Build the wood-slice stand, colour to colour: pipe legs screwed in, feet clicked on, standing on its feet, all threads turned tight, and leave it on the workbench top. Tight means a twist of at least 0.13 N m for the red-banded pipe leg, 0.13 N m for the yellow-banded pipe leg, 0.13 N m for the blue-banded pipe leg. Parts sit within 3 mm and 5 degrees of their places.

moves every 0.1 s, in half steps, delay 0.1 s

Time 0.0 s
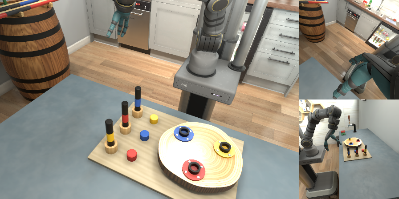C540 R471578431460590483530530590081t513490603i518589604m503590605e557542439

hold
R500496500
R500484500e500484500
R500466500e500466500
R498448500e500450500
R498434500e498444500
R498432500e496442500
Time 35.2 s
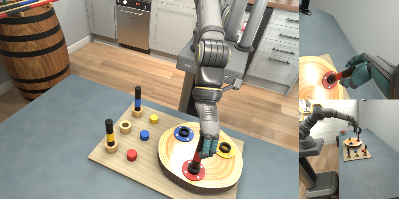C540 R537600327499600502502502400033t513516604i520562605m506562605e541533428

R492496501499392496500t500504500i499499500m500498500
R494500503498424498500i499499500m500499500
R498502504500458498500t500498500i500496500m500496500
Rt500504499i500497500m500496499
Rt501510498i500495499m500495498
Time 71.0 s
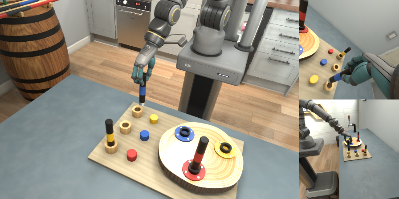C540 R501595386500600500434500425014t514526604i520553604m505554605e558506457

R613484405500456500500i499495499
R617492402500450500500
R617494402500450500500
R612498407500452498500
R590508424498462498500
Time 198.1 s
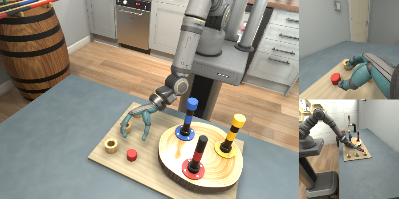C540 R494627354487564424401498516046t512510605i520569605m505568606e543533426

R498510486t501503500i500499500m500498499
R497522471t501508500i499496500m500496499
R495534457t500503500i500499500m500498500
R494538453t500502500i500498500m500498500
R493536457t500504500i500493500m500495500
R493530463i500490500
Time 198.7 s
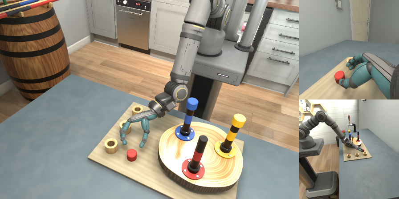C540 R493631349487564424401498516040t513514605i520567606m505566605e543539422

R495520477t500504500i500494500m500495500
R498510488t500504500i500495500m500495500
Rt499500500i500499500m500498500
Rt500505499i500496499
Rt500510498i499494499m500498499
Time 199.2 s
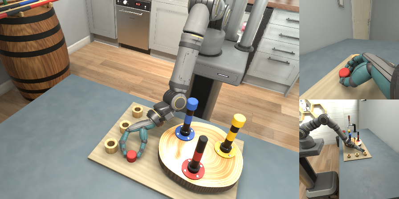C540 R492635344487564424401498516028t513518605i520559606m505558605e543544419

Rt501514497i499492498m500496498
Rt501512497
Rt501513497i499489497m500495499
hold
Rt502512497
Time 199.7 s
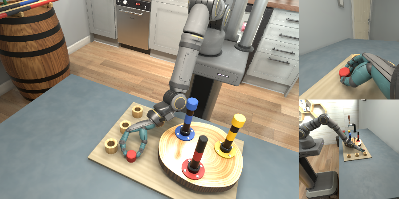C540 R492635344487564424401498516024t513521604i521558606m505557604e543544419

hold
hold
R500478500
R500452500
R508418497
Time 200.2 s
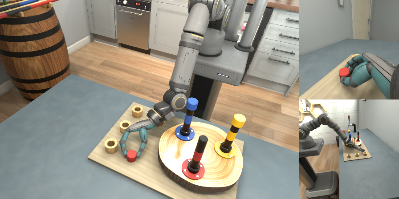C540 R492634344487564424401498516024t513520604i521558605m505556605e543544419

R519394494500498500500
R542380489500494500500
R558374487500492500500
R573372483500488500500
R579372482500488500500
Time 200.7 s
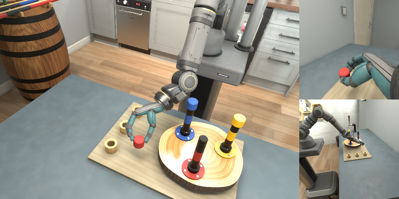C540 R499613342489564424401498513024t513520604i521558605m505556605e549530425

R585376478500488500500
R592382477500488500500t503513497
R600392474500486500500
R608402473500484500500
R610414471500484500500
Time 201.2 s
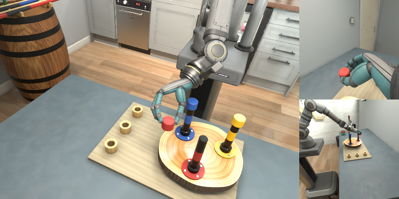C540 R517589338495564423400498504024t513520604i521558605m505556605e559517436

R606432471502484500500
R582468470500488500500
R552502472500492500500
R527518481
hold
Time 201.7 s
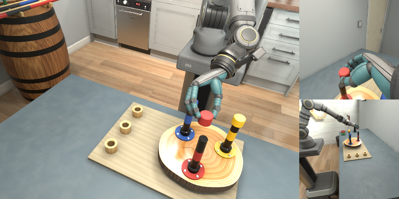C540 R535580333502564423400498496024t513520604i521558605m505556605e564513439

hold
R498502500
hold
hold
hold
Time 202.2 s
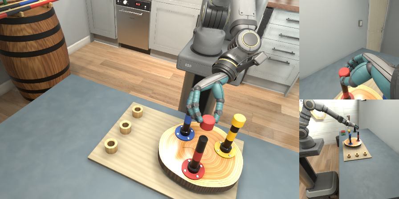C540 R536582332502564423400498495024t513520604i521558605m505556605e564514438

hold
R499514494
R498528488
R498540484
R498542486
R497538492
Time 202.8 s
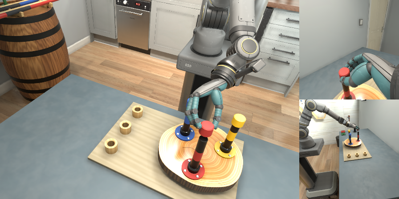C540 R536586330502564423400498495024t513520604i521558605m505556605e564516435

R498534498
R498532500
R498530500t502510498i498492498m500498499
R498520500t501503500i499497500m500499500
Rt500499500i500501500m500501500
